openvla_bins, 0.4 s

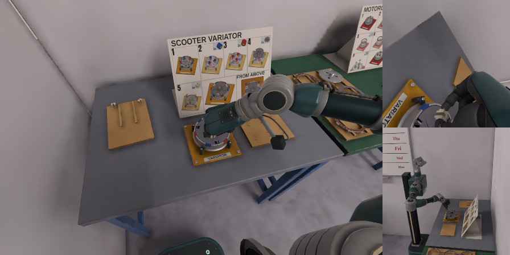R 70 21 536, -9 30 95, -97 20 -15, 5, tips 15 33 124, 15 61 125, 7 45 63, -10 43 56, -22 42 51. Base. Camera 556, 0 -61 -79

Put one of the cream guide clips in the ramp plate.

138 136 136 128 128 129 0 128 128 128 128 127 128 128 128 128 128 128 128 128 128 128 128 128 128
